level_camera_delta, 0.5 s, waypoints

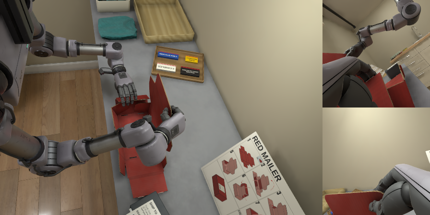R 115 710 514, -16 49 86, 95 -15 26, 0, tips 15 41 124, 21 54 125, 5 51 126, -11 49 122, -28 48 110. L -61 897 675, 24 73 -65, -25 69 68, 69, tips 17 2 125, 24 -83 125, 5 -80 125, -14 -84 122, -36 -84 109. Base. Camera 986, 10 80 59, 99 -12 0

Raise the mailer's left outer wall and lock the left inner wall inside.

R497507500499500501500t503536480i498479489m500486492r501493497l500497499 L487500495508472503482t497466499i499516499m500502500r501506500l500504501 B500500500
